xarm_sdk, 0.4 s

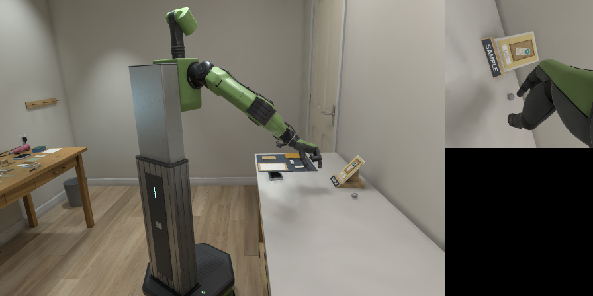R 294 -590 111, -32 -53 -79, 79 -61 8, 22, tips 15 21 124, 15 73 125, 6 44 74, -10 40 66. Base. Camera -898 -1046 561, 74 62 -27, 63 -77 -4
arm.set_servo_cartesian([293.7, -589.8, 111.5, 174.0, 37.6, 48.8])
arm.set_gripper_position(196)
arm.move_thumb(14.9, 21.1, 123.9)
arm.move_index(15.4, 72.8, 125.2)
arm.move_middle(6.1, 43.7, 74.0)
arm.move_ring(-10.1, 40.2, 65.9)
base.move(0.0, 0.0, 0.0)

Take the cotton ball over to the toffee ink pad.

arm.set_servo_cartesian([274.8, -677.3, 82.5, 180.4, 43.6, 60.4])
arm.set_gripper_position(197)
arm.move_thumb(14.8, 21.0, 123.9)
arm.move_index(15.3, 73.0, 125.2)
arm.move_middle(6.1, 43.7, 74.1)
arm.move_ring(-10.2, 40.2, 66.0)
base.move(-0.1, 0.0, 0.0)
